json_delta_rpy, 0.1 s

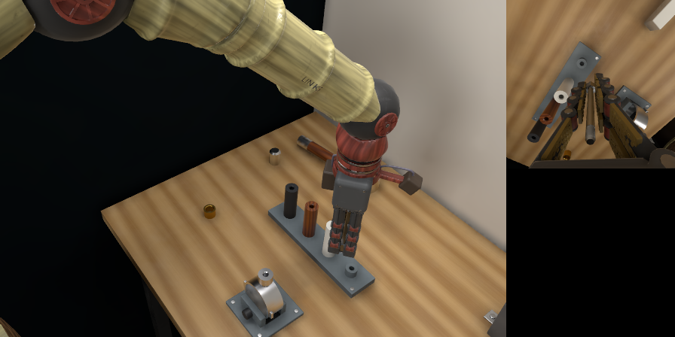R 641 -273 124, 1 -1 -100, -93 -37 0, 13. Base. Camera 117 -488 805, 57 45 -69, 62 -78 0

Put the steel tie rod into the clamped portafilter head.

{"arm": {"position": {"x": -16.3, "y": 8.6, "z": 10.4}, "rotation": {"roll": 0.1, "pitch": 0.1, "yaw": 2.8}, "grip": 0.00}}
